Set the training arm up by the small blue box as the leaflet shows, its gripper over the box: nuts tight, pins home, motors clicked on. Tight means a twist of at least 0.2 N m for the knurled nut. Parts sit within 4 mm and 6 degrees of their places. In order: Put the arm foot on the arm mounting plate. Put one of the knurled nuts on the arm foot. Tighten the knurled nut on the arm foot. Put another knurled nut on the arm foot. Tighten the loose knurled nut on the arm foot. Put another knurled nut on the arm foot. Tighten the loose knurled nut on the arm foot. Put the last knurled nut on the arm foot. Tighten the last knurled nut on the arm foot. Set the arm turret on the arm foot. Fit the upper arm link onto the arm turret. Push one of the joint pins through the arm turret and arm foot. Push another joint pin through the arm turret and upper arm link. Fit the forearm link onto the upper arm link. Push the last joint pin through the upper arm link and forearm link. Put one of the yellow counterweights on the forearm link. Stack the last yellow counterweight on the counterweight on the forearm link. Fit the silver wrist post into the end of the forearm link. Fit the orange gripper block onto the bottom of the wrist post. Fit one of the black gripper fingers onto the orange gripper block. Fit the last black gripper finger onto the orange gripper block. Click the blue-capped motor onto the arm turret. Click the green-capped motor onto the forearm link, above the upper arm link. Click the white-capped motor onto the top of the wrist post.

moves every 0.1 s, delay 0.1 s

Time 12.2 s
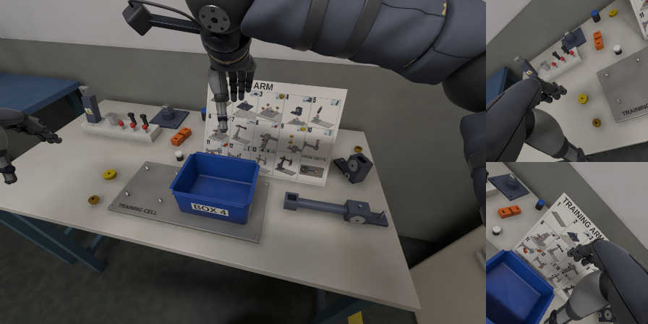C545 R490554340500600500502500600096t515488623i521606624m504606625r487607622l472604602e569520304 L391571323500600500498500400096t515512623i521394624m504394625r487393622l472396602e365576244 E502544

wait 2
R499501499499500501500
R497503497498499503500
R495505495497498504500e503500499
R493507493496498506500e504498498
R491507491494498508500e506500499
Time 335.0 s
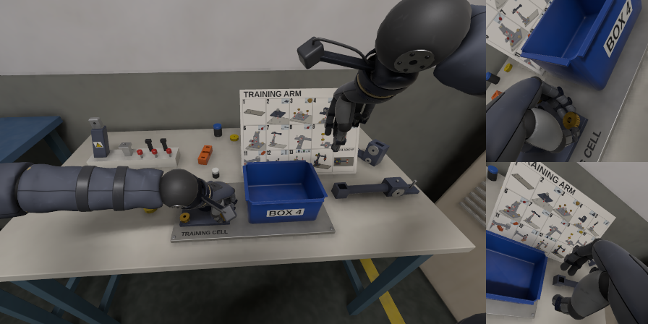C540 R545557335500600500520500598038t515520624i523573625m506573625r490540566l479539559e616529291 L485620332500600500449500414019t515471624i524437625m506437625r490460562l479461556e399549286 E487540

Lr500500497l500500498
Lr500499497l500500498
L500500500500503500500l500500498
L500500500500506500500
L500500500500508500500r500499498l500499499
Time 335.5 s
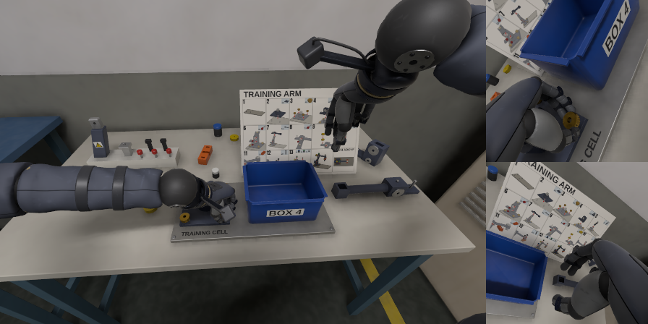C540 R545557335500600500520500598038t515520624i523573625m506573625r490540566l479539559e616529291 L485620332500600500445500416019t516471624i524436625m506437625r490459558l479460552e398549285 E487540

L501500500500510500500t501474491i498513496m499511495
L501500500500511500500t501471488i498515495m499512494l500499499
L501500500500511500500t501468486i498517494m499514493r500499499l500499499
L501500500500511500500m500513494
L501500499500512500500t499469487r499499499
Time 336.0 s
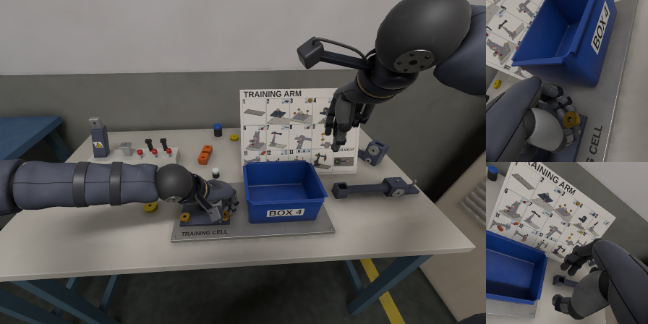C540 R545557335500600500520500598038t515520624i523573625m506573625r490540566l479539559e616529291 L485620332500600500429500430018t519470624i525436625m505439624r490458556l478459551e398547285 E487540

L501499499500512500500t497469487m500512495
L501500499500512500500
L501500499500512500500
L501500499500511500500e500499500
L501500499500511500500t495469487m501512494
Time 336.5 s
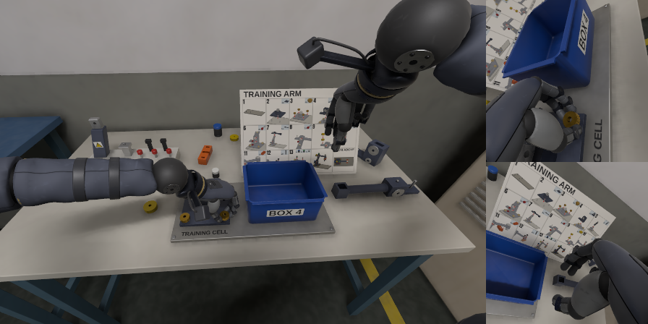C540 R545557335500600500520500598038t515520624i523573625m506573625r490540566l479539559e616529291 L485620332500600500416500446017t521470624i525437625m504439624r489457556l478458551e398547284 E487540

L501500499500512500500
L501500499500511500500
L501499499500508500500t493469487
L502499498500505500500
hold
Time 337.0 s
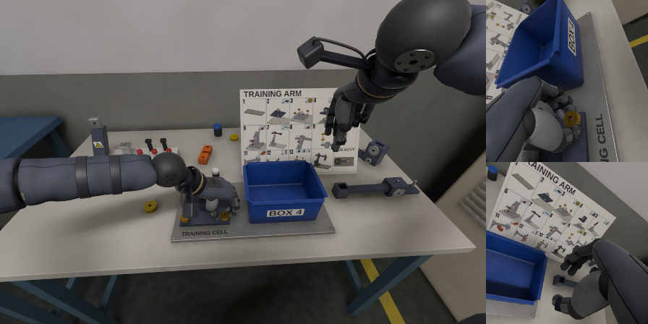C540 R545557335500600500520500598038t515520624i523573625m506573625r490540566l479539559e616529291 L485620332500600500409500458017t517470624i525436625m505439624r489457556l478458551e397550284 E487540

hold
Lt497475490i497514495m500509496
Lt498490497i499505498m500503498
Lt500501500i500499500m500499500
Lt500502500i500498500m500498500
Lt500502500i500497500m500497500
Lt500503500i500495500m500496500
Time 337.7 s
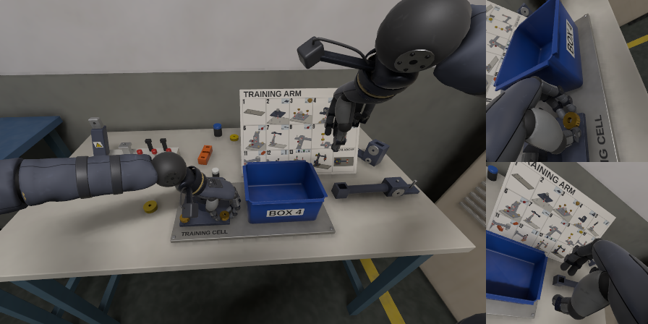C540 R545557335500600500520500598038t515520624i523573625m506573625r490540566l479539559e616529291 L485620332500600500409500459024t517474624i525434625m505436624r489457556l478458551e397550284 E487540

Lt499508499i500492500m501490500r500502503l500501501
Lt499507500i499494500m501491501r500502506l501502505
Lt499504500m501494501r500501505l500501504
Lr500500503l501501503
L499499500m501500500r500500502l500500502
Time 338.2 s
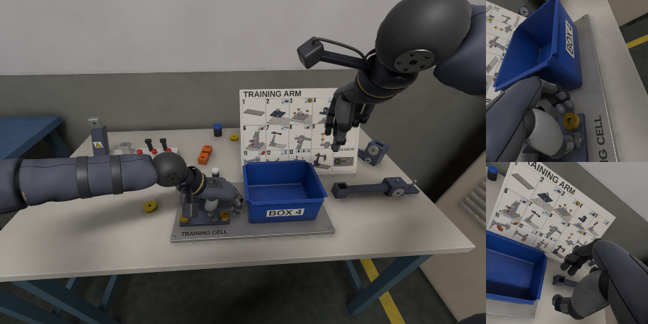C540 R545557335500600500520500598038t515520624i523573625m506573625r490540566l479539559e616529291 L485620332500600500409500459038t516480624i524427625m506427625r490459561l478460555e397550285 E487540

L499491501
L499481501t499500500r500500502l500500502
L500477500r500500502e499487498
L500478499l501500502e499488498
L500486499r500500502e500493499
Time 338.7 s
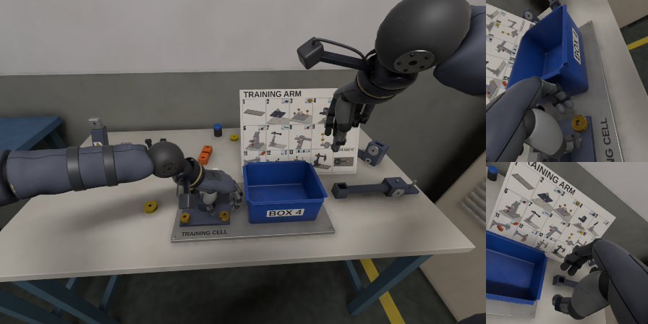C540 R545558335500600500520500598038t515520624i523573625m506573625r490540566l479539559e616529291 L485612332500600501409500459038t515480624i524427625m506427625r490459564l478461558e396546284 E487540

Le501496500
L500500500l500500501
hold
hold
hold
L500508500
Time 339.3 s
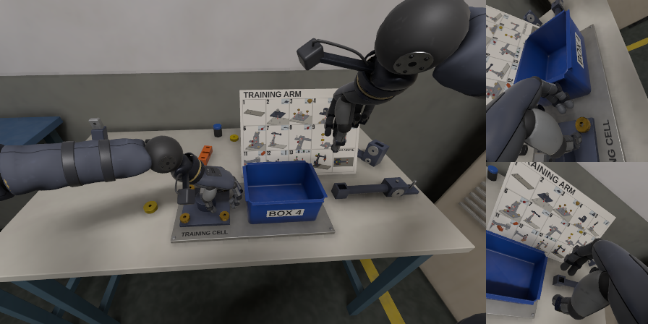C540 R545558335500600500520500598038t515520624i523573625m506573625r490540566l479539559e616530291 L485610332500600500409500459038t515480624i524427625m506427625r490459565l478461559e396545283 E487540

L500516500
L500519501
L500518501
L500514500
L500510499
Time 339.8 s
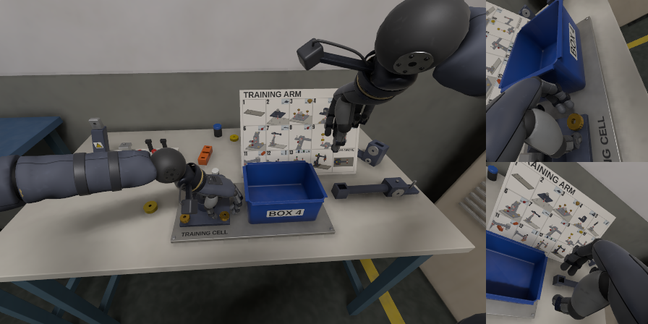C540 R545558335500600500520500598038t515520624i523573625m506573625r490540566l479539559e616530291 L485620332500600500409500459038t515480624i524427625m506427625r490459565l478461559e397550284 E487540

L500505500
L500502500
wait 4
Lt500498500i499501500m500501500
Lt501492499i499503500m500503499r500500499l501500499
L500500500499493500500t500497500i500501500m500501500r500501500l501500500
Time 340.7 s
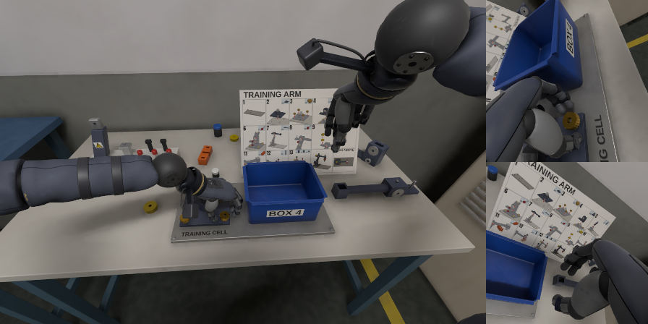C540 R545558335500600500520500598038t515520624i523573625m506573625r490540566l479539559e616530291 L485621332500600500409500459035t515478624i523428625m506428625r490459565l478461559e397551285 E487540

L500500500499481500500t500492499i500504500m500504500r500500499l501500499
L500500500500473500500t499503501i500499500m500499501r500500501l500500501e501494500
L500499499500469500500i500499500
L500499500500470500500t500503500i500504500m500504500
L501499501500482500500i500504500
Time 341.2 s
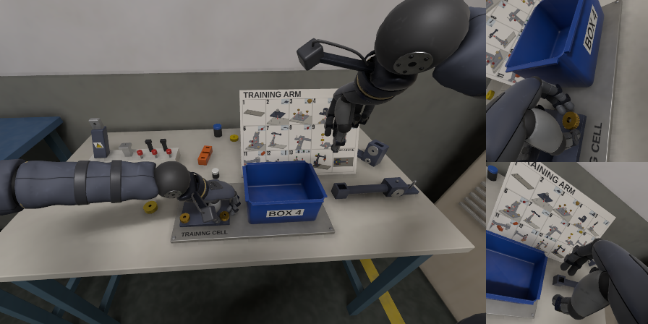C540 R545558335500600500520500598038t515520624i523573625m506573625r490540566l479539559e616530291 L485621332500600499434499425033t515477625i524428625m506429625r490459566l479461559e398549285 E487540

Li500504500
Li500505500m500505500
Lt500501500m500504500
Li500505500m500505500
Li500505500m500505500
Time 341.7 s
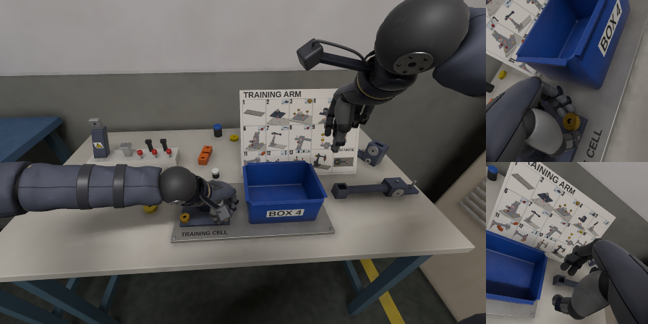C540 R545558335500600500520500598038t515520624i523573625m506573625r490540566l479539559e616530291 L486621333500600499441499419025t515477624i524437625m506437625r490459566l478461560e399549285 E487540

Lt500499501i500501500m500501500
Lt501490499i499504499m500504498r500500499l500500499
Lt502478494i498509496m499509495r500500497l500500497
Lt503469488i498515494m499514492l501500497
Lt503470489i498515494m499515493r500500497
Lt503470489i497517494m499516493r500500497l501499498
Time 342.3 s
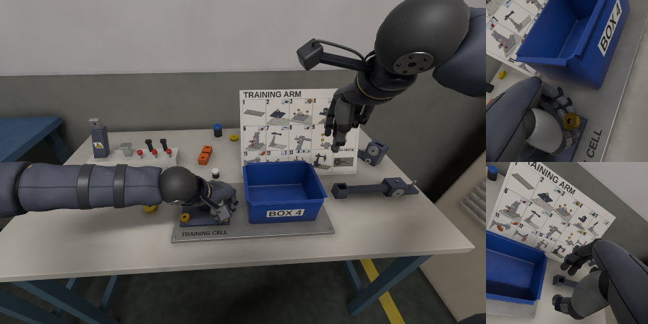C540 R545558335500600500520500598038t515520624i523573625m506573625r490540566l479539559e616530291 L485621332500600499441499419018t515472624i524438625m506439624r490459563l479461557e399549285 E487540

Li497517494l501499498
Lt503470488r500500497l500500498
Lr500499497l500500498
hold
L499499500501503500500r500499497l500499498
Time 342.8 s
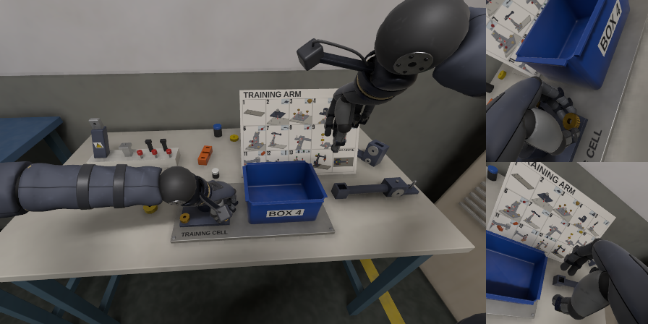C540 R545558335500600500520500598038t515520624i523573625m506573625r490540566l479539559e616530291 L486621333500600499441499419018t515472624i524439625m505440625r490459559l479460554e399549285 E487540

L500499500501506500500
L500500500500509500500
L500500500500511500500t502470488i497517493r500499498l500499498
L500499500500511500500
L500499499500511500500
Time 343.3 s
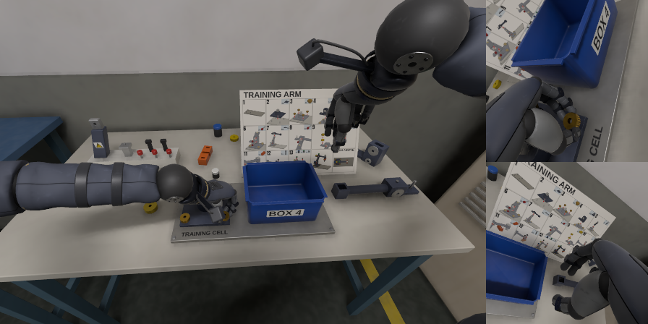C540 R545558335500600500520500598038t515520624i523573625m506573625r490540566l479539559e616530291 L485621333500600500429500430018t518472624i525439625m505441624r490458556l478458551e398548285 E487540

L500500499500511499500t498470488i496518493r500499500
L500500499500511499500
L500499499500512500500
L500500499500512500500
L500500499500511500500t494470488m501512494
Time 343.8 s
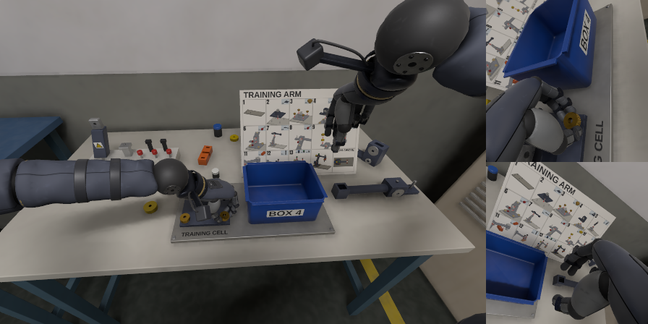C540 R545558335500600500520500598038t515520624i523573625m506573625r490540566l479539559e616530291 L485621333500600500417500444017t521472624i523438626m505442624r490457556l478458551e397549284 E487540

L500499498500511500500
L500500498500512500500t492470488
L501500497500512500500
L501499497500510500500i497521491m500510495
L501499497499508500500e503503502
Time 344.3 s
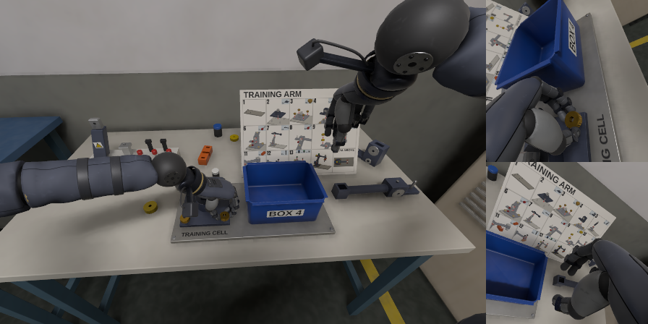C540 R545558335500600500520500598038t515520624i523573625m506573625r490540566l479539559e616530290 L485621333501600500408501462017t516472624i523436626m506443624r490457556l478458551e397553284 E487540

L501499497499505500500
hold
Lt496471489
Lt504473490i499525491m500512495
Lt506484495i499517494m500508497
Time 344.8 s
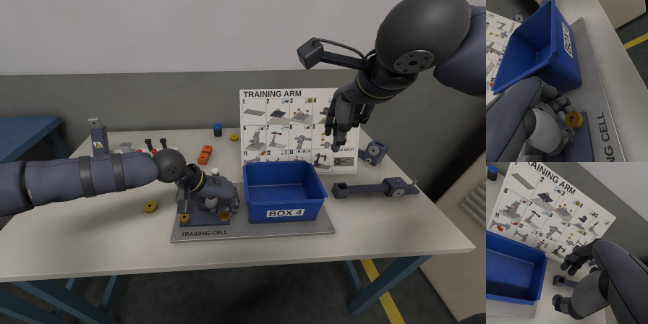C540 R545558335500600500520500598038t515520624i523573625m506573625r490540566l479539559e616529290 L485620333501600500406501467006t504462620i522438625m506445623r490457556l478458551e397553284 E487540

L500499494t506502501i498504499m500501499
Lt505513504i493495501m500496501
Lt505514504i497495500m500494501
Lt505513504i499495500m500494501
Lt504509501i499495499m500493500
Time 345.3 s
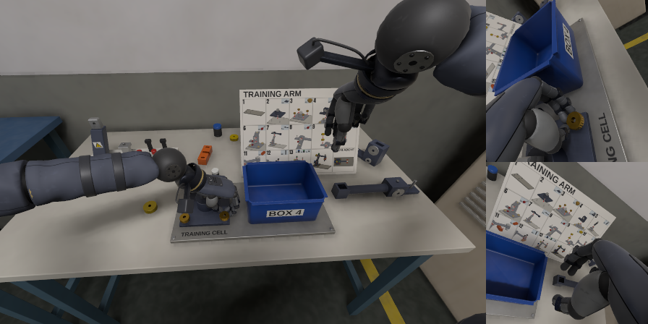C540 R545558335500600500520500598038t515520624i523573625m506573625r490540566l479539559e616529290 L485620333501600500406501467015t506469622i522434626m506443624r490457556l478458551e397553284 E487540

Lt505509501i501492500m500485501r500500503l500501501
Lt505506502i501494500m500485501r500501504l501502505
Lt505504502i502498500r500502507l501503505
Lt503501501m500498500r500501504l501501506
L500500500500498500500m500502500r500500503
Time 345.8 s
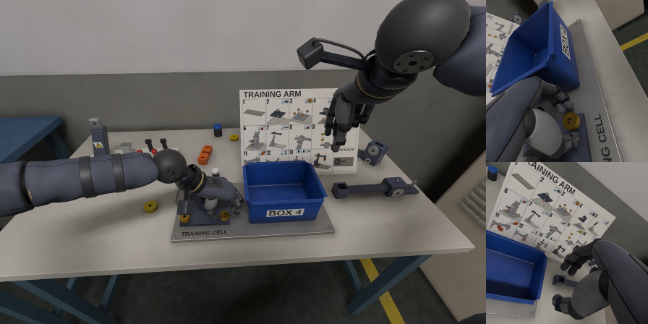C540 R545558335500600500520500598038t515520624i523573625m506573625r490540566l479539559e616529291 L486620332501600499406500467037t513478624i523427625m506425625r490459561l479461555e397553285 E487540

L500500500500490500500t501500500r500500502l500500503
L500500500500481501500
L499500499500475501500r500500502e502485500
L500500499500472500500r500501501l500500501e499496499
L500500500500472500500r500501501
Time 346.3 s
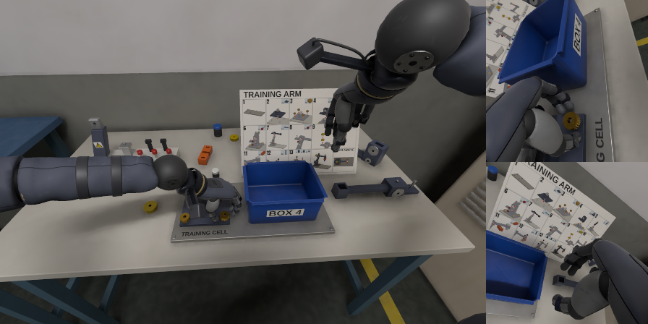C540 R545558335500600500520500598038t515520624i523573625m506573625r490540566l479539559e616530291 L485621332500600499420499440036t515478624i523428625m506428625r490459565l478461559e397548285 E487540

L500500501500475500500r500501501
L501499501500484500500
L501499500500493500500
hold
Lt500498500i500501500m500501500
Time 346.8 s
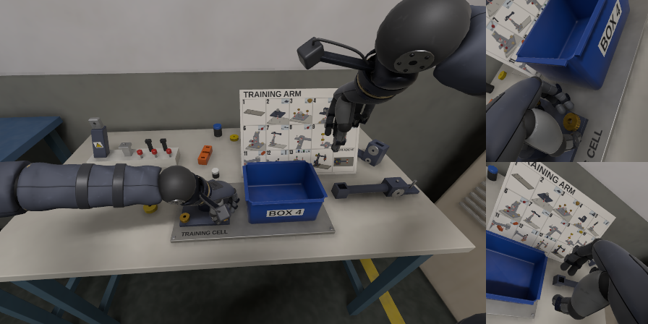C540 R545558335500600500520500598038t515520624i523573625m506573625r490540566l479539559e616529291 L486620333500600499442500419036t515478624i523428625m506428625r490460566l478461559e398549285 E487540

Lt500495500i500505500m500505500
hold
Lt500495500i500505500m500505500
Lt500495500i500505500m500505500
Lt500501500i500505500m500505500
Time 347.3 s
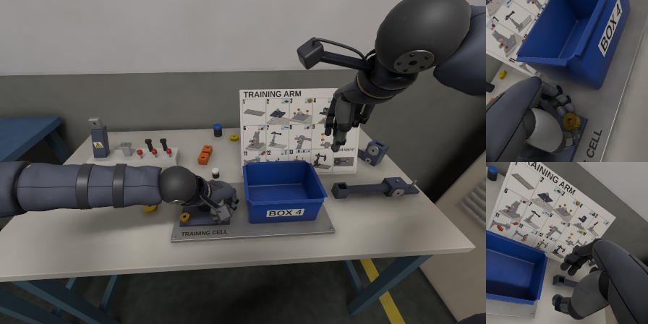C540 R545558335500600500520500598038t515520624i523573625m506573625r490540566l479539559e616529291 L486620333500600499442500419025t515474625i523434625m506434625r490460566l478461559e399549285 E487540

Lt500501500i500505500m500505500
Li500501500m500505500
Lt501490498i500504499m500503499
Lt502477493i499509497m500508496r500500498l501500498
Lt504466487i498515494m499513493r500500497
Lt504466486i497516494m499514493l501499497
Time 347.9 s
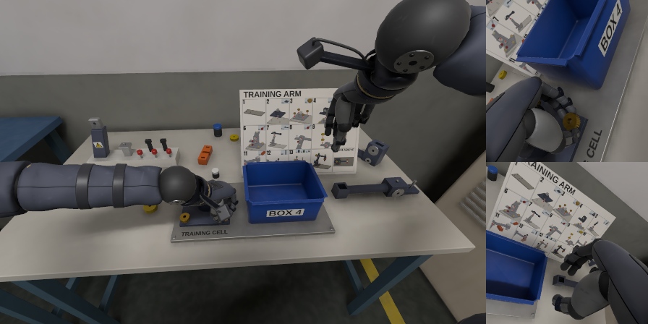C540 R545558335500600500520500598038t515520624i523573625m506573625r490540566l479539559e616529291 L485620333500600499442499419019t515472624i524438625m506438625r490460564l479461558e399549285 E487540

Li497517494m499515493r500500497
Lr500500497l501500498
Ll500500498
L500500500500502500500r500500497l500500498
L500500500501505500500
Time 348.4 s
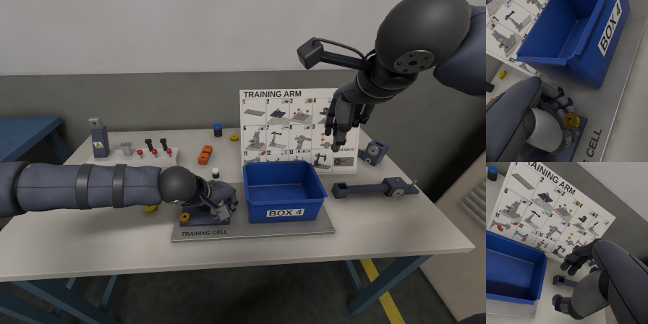C540 R545558335500600500520500598038t515520624i523573625m506573625r490540566l479539559e616529291 L485620332500600500440500420018t515471624i524438625m505439625r491460560l479460554e398549285 E487540

L500500501500508500500r500499497l500499498
L500500501500510500500
L500499500500511500500
L500499500500511500500t501467486i497517493r499499498l500499498
L501500500500511500500
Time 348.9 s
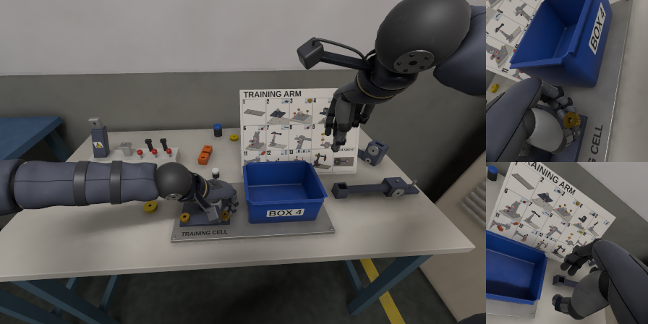C540 R545558335500600500520500598038t515520624i523573625m506573625r490540566l479539559e616529291 L485620333500600500427500431017t518471624i524438626m505440624r490459557l479459552e398548284 E487540

L501500500500512500500
L501499499500512500500t498467486m500512494r500498499
L501499499500511500500
L501500499500511499500t495468487i496518493
L500499499500512499500
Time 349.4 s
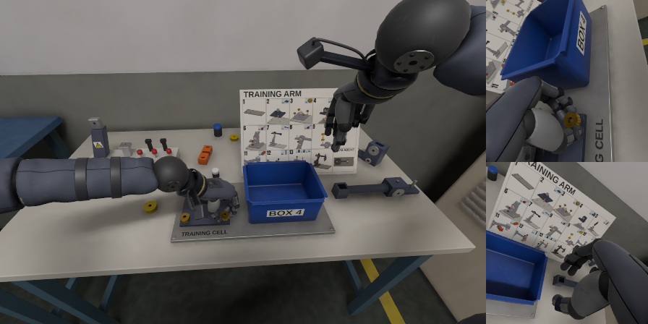C540 R545558335500600500520500598038t515520624i523573625m506573625r490540566l479539559e616529291 L485620333500600500415500448017t521471624i525437625m505441624r490457556l478458551e397549284 E487540

L500499499500512500500
L501500500500512500500t493468487i497519493
L501500499500510500500t491469487e501505501
L501499499500509500500
L501499499500506500500t488469487
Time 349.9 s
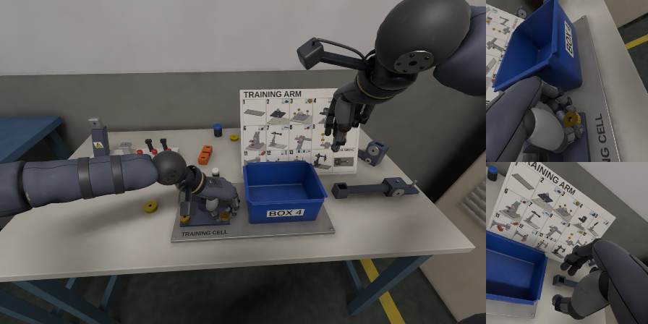C540 R545558335500600500520500598038t515520624i523573625m506573625r490540566l479539559e616529291 L485621333500600499406500465016t523470624i524436626m504441624r490457556l478458551e397553285 E487540

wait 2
Lt498472489i497519493m501509496
Lt497487496i499509497m501504498
Lt501500500i500499500m500499500
Lt500502500i499498500m500498500
Lt499502500i499497500m500497500
L501500498500501500500t499503500i500496500m500497500
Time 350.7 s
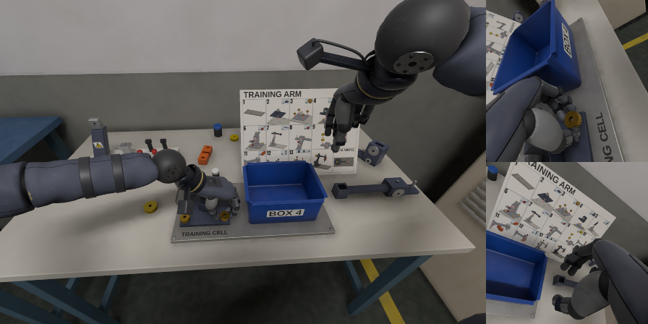C540 R545558335500600500520500598038t515520624i523573625m506573625r490540566l479539559e616529291 L485620333501600499406501466022t516474625i524434626m504439624r490457556l478458551e397553285 E487540

Lt499506499i500493499m500491500r500501502l500501501
Li500495500m501489501r500502506l500502505
Lt500503500m501492501r500502504l500501504
Lr500503504l500501503
Lt500499501m501500500r500502504l501502503
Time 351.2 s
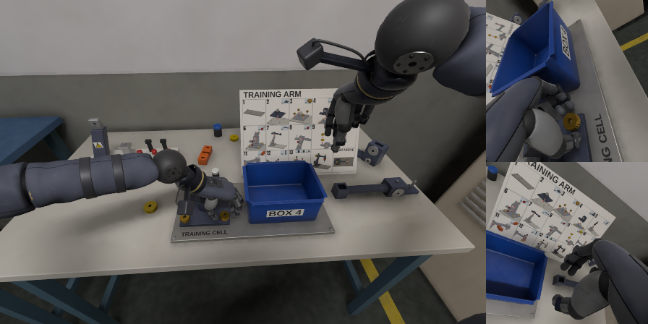C540 R545558335500600500520500598038t515520624i523573625m506573625r490540566l479539559e616529291 L486620332501600499406501467037t515479624i524428626m505428625r490459560l478460555e397554285 E487540

L499500500500493501500t500499500l501501503
L499500500500484501500l501501503
L500500500500477500500r500500502
L501500499500473500500i500501500l500500501e499493499
L501500499500472500500r500499501l500499501
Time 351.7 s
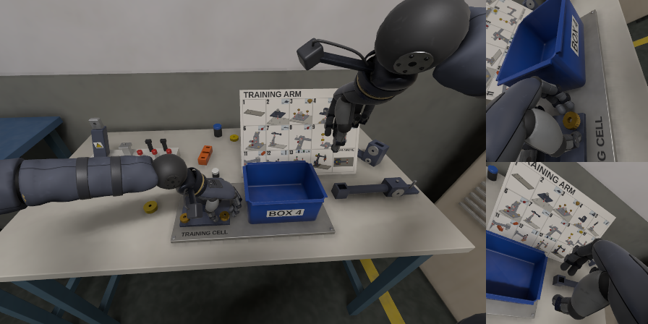C540 R545558335500600500520500598038t515520624i523573625m506573625r490540566l479539559e616529291 L485621333500600499417500444035t515478624i524428626m506428625r490461565l479462559e397548285 E487540

L500500500500474500500r500499501
L500499501500480500500
L500499501500489500500
L500500500
hold
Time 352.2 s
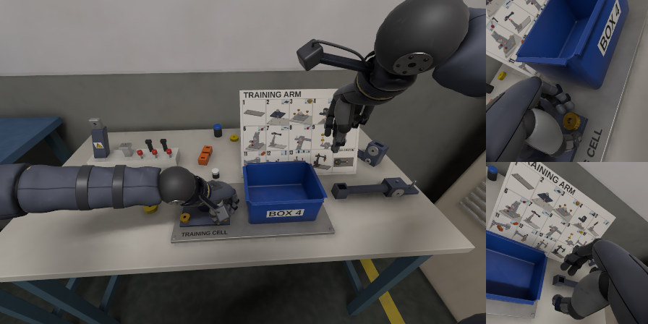C540 R545558335500600500520500598038t515520624i523573625m506573625r490540566l479539559e616530291 L485621332500600499442500419035t515478624i524428626m506428625r490460566l479461559e398550285 E487540

Lt500495500i500507499m500505500
hold
Lm500505500
Lt500496500i500504500m500505500
Lt500499500i500504500m500505500
